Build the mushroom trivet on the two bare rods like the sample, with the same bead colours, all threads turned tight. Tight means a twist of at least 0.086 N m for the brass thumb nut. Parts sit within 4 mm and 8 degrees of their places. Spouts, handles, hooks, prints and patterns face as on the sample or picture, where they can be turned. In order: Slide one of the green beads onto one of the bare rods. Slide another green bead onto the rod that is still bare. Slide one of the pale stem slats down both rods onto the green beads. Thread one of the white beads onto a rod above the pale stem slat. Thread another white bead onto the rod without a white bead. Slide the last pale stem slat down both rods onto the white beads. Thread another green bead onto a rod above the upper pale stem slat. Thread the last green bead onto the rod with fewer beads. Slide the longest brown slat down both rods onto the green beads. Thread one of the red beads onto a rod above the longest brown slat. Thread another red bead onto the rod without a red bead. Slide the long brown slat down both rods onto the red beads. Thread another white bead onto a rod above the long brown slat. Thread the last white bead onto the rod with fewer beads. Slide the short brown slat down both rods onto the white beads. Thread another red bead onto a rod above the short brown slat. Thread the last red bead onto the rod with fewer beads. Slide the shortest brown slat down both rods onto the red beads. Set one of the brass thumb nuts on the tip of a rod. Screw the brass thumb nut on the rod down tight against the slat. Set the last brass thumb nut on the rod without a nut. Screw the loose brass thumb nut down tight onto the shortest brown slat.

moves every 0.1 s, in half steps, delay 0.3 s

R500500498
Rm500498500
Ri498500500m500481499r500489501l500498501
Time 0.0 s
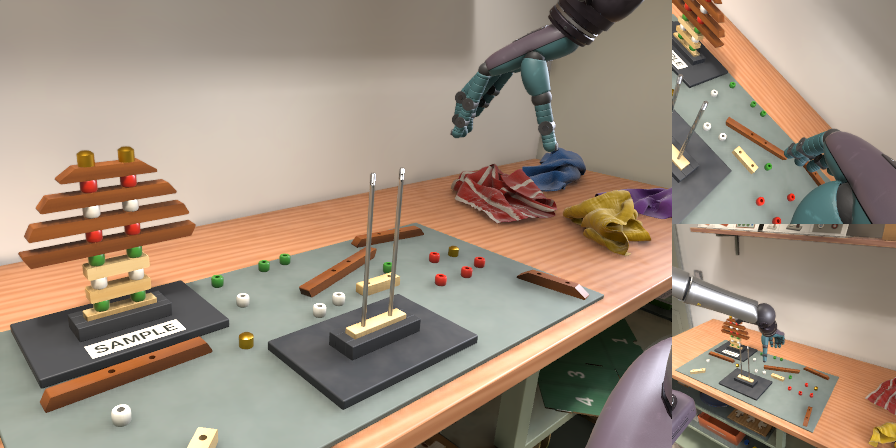C520 R555531423500600500421500561096t515488623i521606624m504606625r487607622l472604602e580442329

Ri496500500m500456485r500458494l502476507
Ri495500500m502444462r502436467l506446496
Rm502458456r503448447l507439468
Ri498500500m502482468r502476456l504462454
Rl502488463
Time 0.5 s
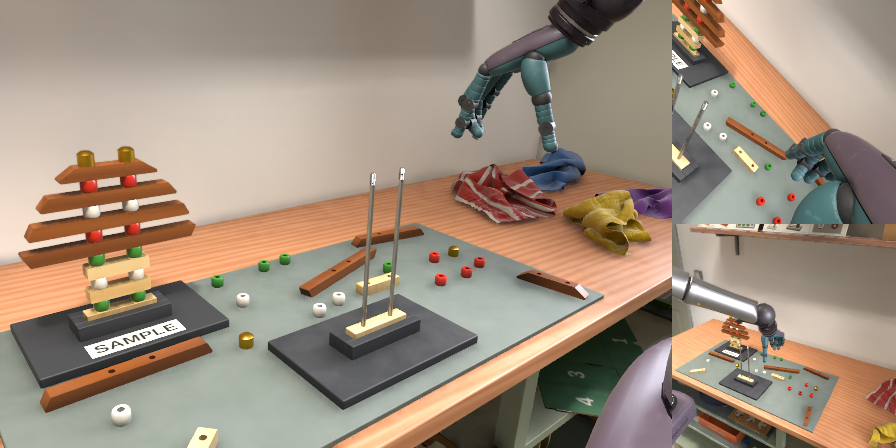C520 R555531423500600500421500561086t515488623i518605624m504573618r487578620l473590608e580442329

Rm500499494l500500483
Rm500500496r500501495l501500494
Rr500501496
Rm500500498e501494504
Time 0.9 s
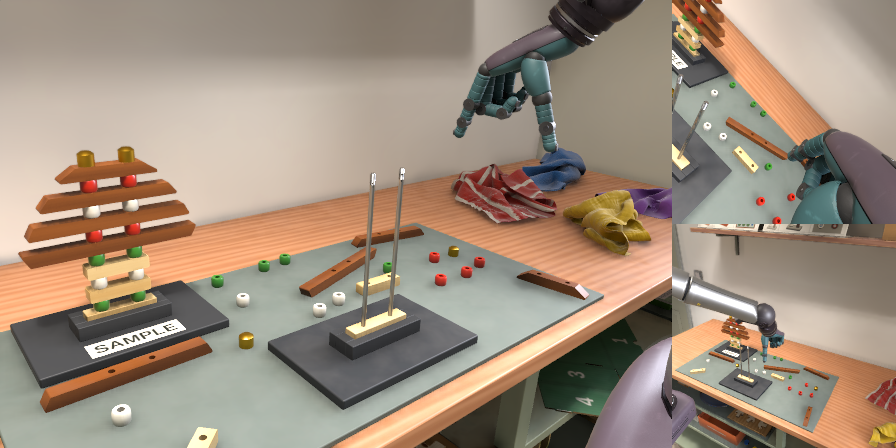C520 R555531423500600500421500561072t515488623i516605624m506544578r490539571l478539563e580442329

hold
Re506482511
R500502500e510474514
Re513466519
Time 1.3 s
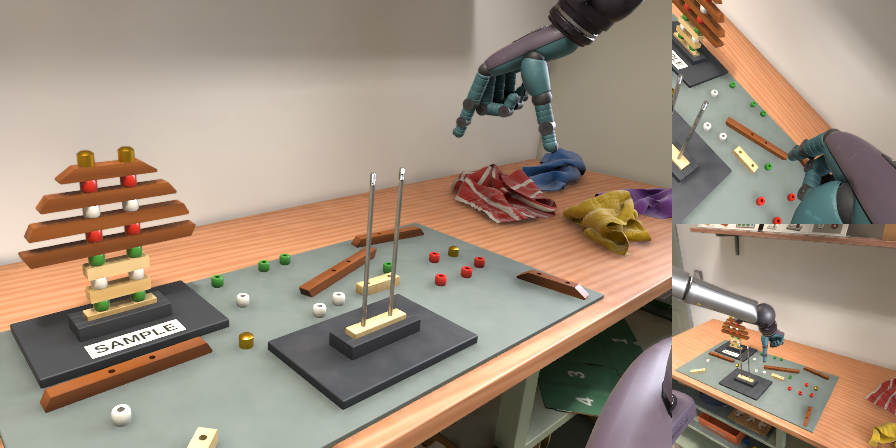C520 R555531423500600500421500561072t515488623i516605624m506544575r490540567l479539560e580442329

Re514462523
Re516458525
Re517456528
Re519456530
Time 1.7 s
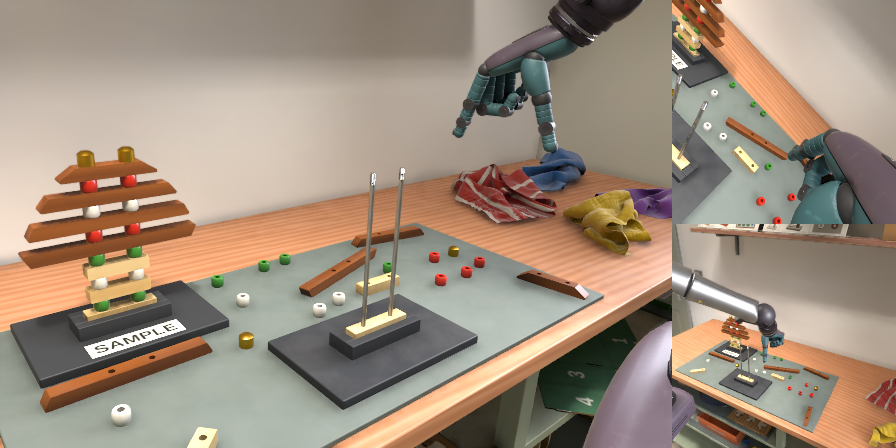C520 R555532423500600500421500561072t515488623i516605624m506544574r490540567l479539559e581438331

Re521456530
Re522456533
Re522456533
Re522458535
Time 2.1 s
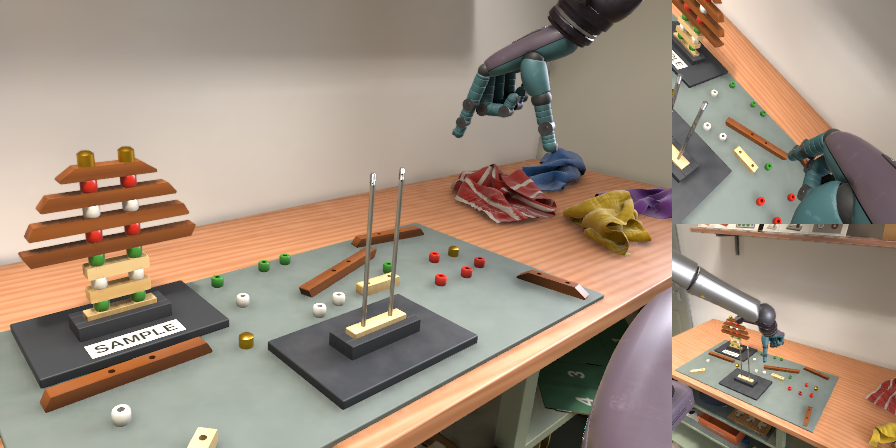C520 R555532423500600500421500561072t515488623i516605624m506544574r490540567l479539559e583432336

Re524460535
R500498498e524462535
Re523466531
Re520472526
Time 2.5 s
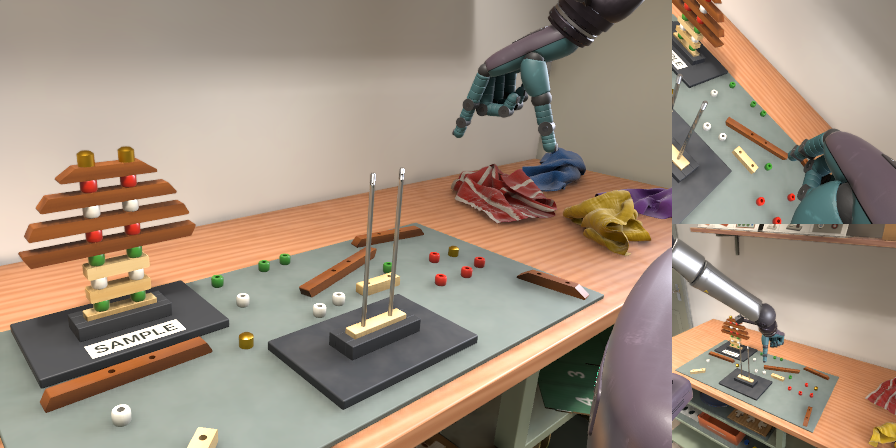C520 R555532423500600500421500561072t515488623i516605624m506544574r490540567l479539559e587425341

Re516478521
R500498498
Re508488510
hold
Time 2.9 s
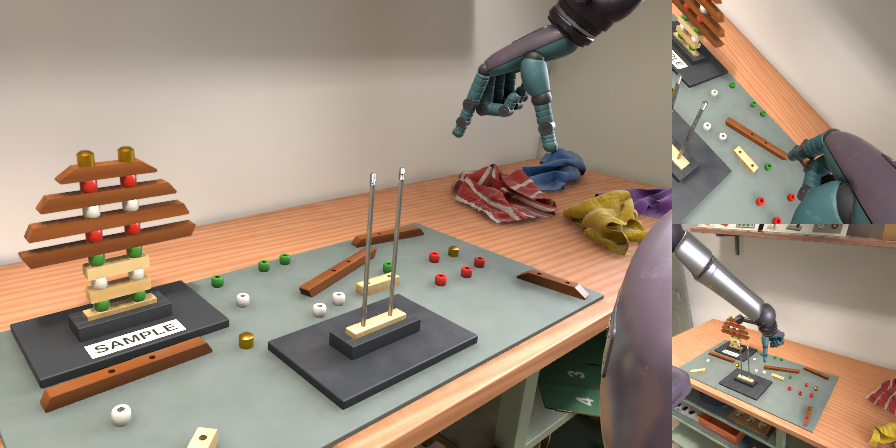C520 R555532423500600500421500561072t515488623i516605624m506544574r490540567l479539559e590419346

hold
hold
hold
B500499499
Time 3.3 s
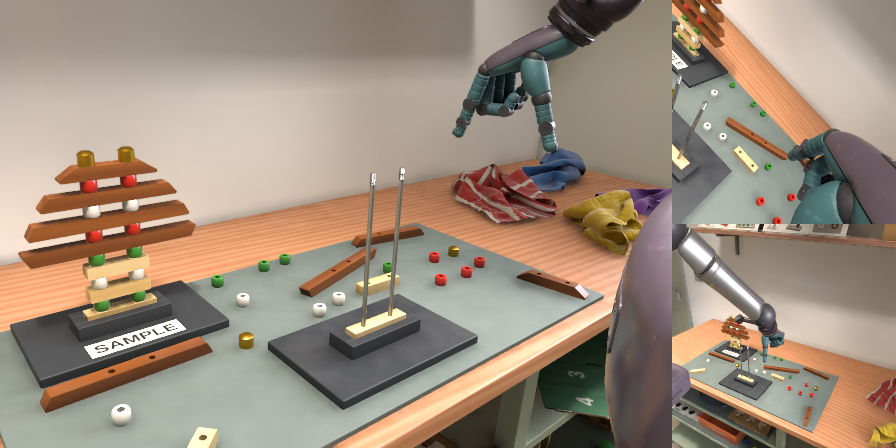C520 R555531423500600500421500561072t515488623i516605624m506544574r490540567l479539559e592417348

B499491492
B497477479
B495461464
B493450453
B492445448
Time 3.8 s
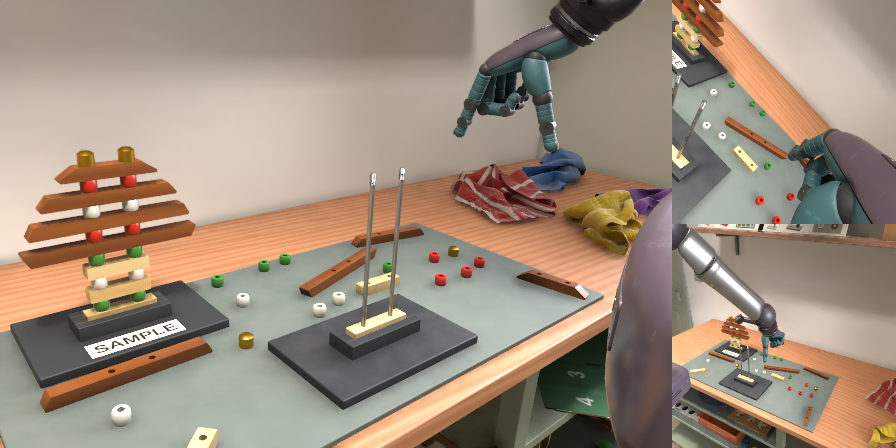C520 R556531423500600500421500562072t515488623i516605624m506544574r490540567l479539559e593417349

B492447450
B493454457
B495467469
B498484484
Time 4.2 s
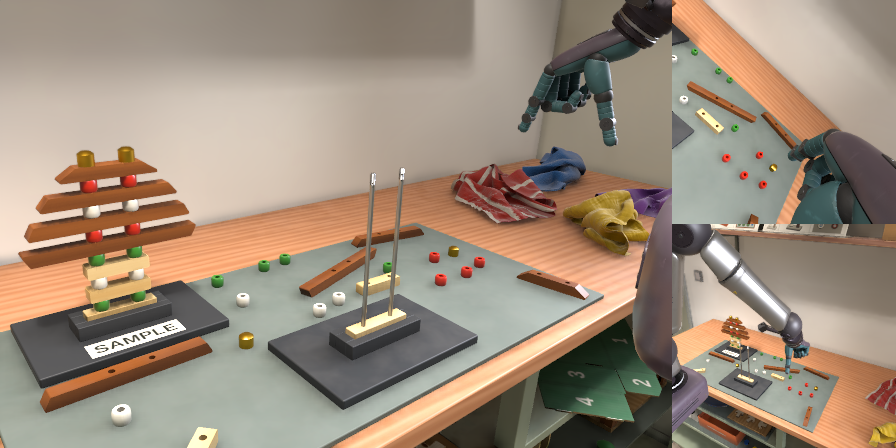C520 R586532440500600500430500571072t515488623i516605624m506544574r490540567l479539559e612417361

hold
hold
hold
hold
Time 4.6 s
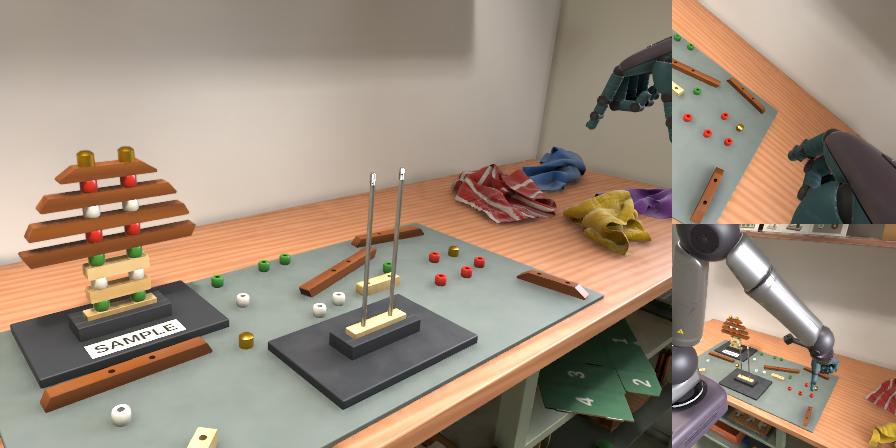C520 R610532449500600500437500577072t515488623i516605624m506544574r490540567l479539559e628417367

hold
hold
hold
hold
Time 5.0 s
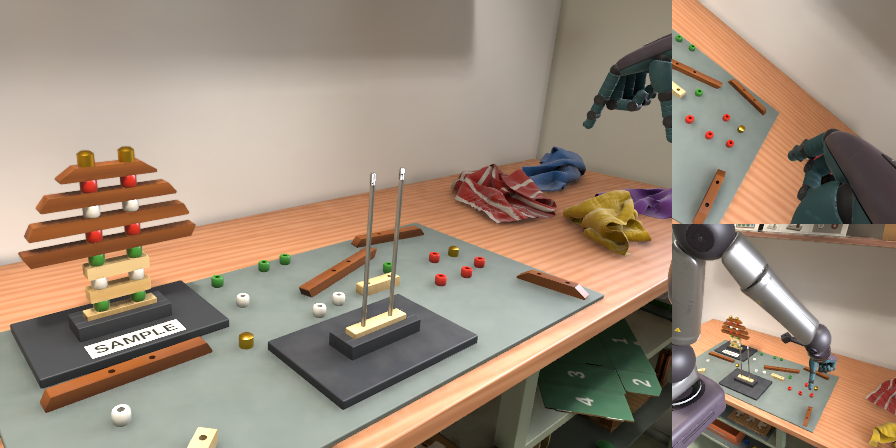C520 R608531448500600500436500577072t515488623i516605624m506544574r490540567l479539559e628417367

R479508502500504502500t500508502i500493502
R456520506497508504500t500512501i500489501
R420536513495516507500t500511501i500488501
R393548519494520509500t500511500i500488500
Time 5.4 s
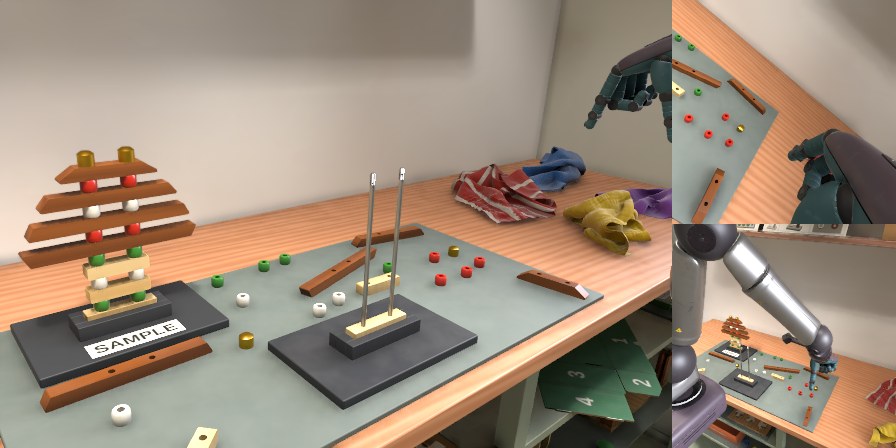C520 R608531448500600500436500577072t515488623i516605624m506544574r490540567l479539559e628417367

R376554521494524511500t500511500i500488500
R368558520493526513500t500512500i500488500
R368558520493528513500t500511500i500488500
R366560520493528513500t500510500i500488500
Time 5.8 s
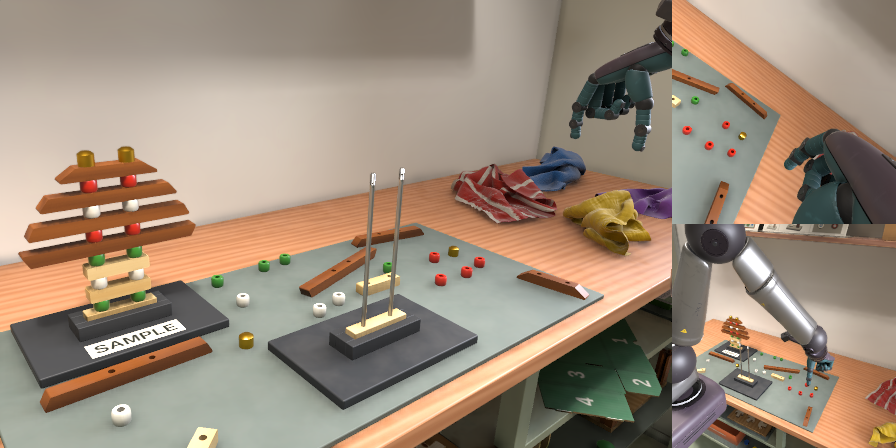C520 R599536450497600498442500581052t515501625i516592625m506544574r490540567l479539559e627419373

R366560522493526513500t500510500i500494500
R366560522493526513500t500509500i500495500
R368560520495526513500t500502499i500494499r500500499
R368558520495528513500t501516496i502479495m500500498r500500497l500501498e487596599
